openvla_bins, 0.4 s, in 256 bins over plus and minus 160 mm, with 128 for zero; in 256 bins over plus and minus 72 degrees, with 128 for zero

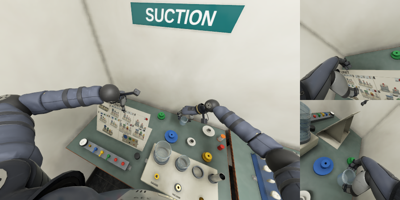R 246 140 724, 1 68 74, -89 -32 31, 41, tips 16 18 124, 24 73 125, 6 73 125, -10 43 56, -22 42 50. L -155 31 600, 0 68 73, 16 72 -68, 64, tips 15 -7 125, 24 -86 125, 6 -86 125, -10 -41 66, -21 -39 60. Base. Camera 1541, 0 -68 -73

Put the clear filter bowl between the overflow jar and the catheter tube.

135 179 71 128 109 108 69 128 128 128 128 128 128 128 128 128 128 128 128 128 128 128 128 128 128 128 128 128 169 128 128 128 128 128 128 128 128 128 128 128 128 128 128 128 128 128 128
